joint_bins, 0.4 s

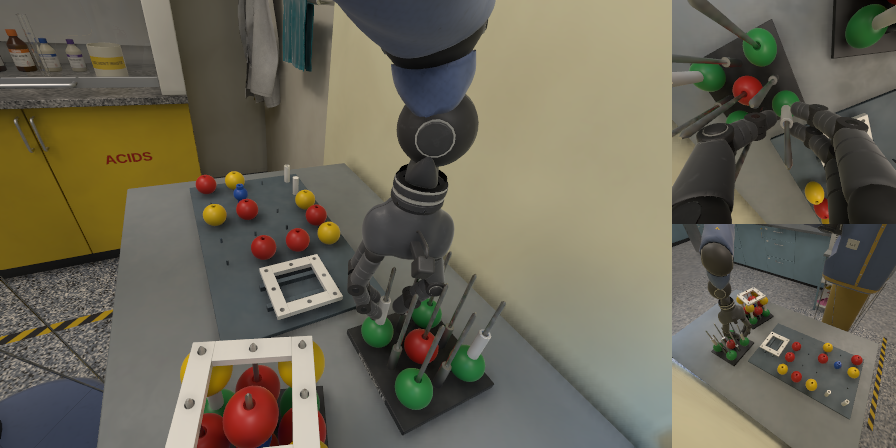R joints 114 37 -127 92 -67 18 -14, 840 -316 111, 0 0 -100, -92 40 0, 16, tips 0 -21 176, 15 18 177, -15 18 178. Torso joints 689. Base. Camera 628 -567 471, 34 74 -59, 93 -35 9

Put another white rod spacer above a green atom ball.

144 123 131 129 117 142 131 42 128 128 128 128 128 128 128 128 128 128 128 128 128
